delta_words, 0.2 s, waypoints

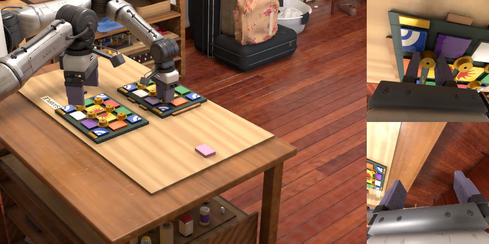R -246 633 1281, 0 100 0, -19 0 -98, 94. L -70 940 1852, 0 100 0, -61 0 79, 32. Base. Camera 991, 0 49 87, 100 1 0

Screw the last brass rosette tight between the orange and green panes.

R right 0 L left 7 up 20 away 13 tipnear 1 ccw 3 tipright 1 B500500500
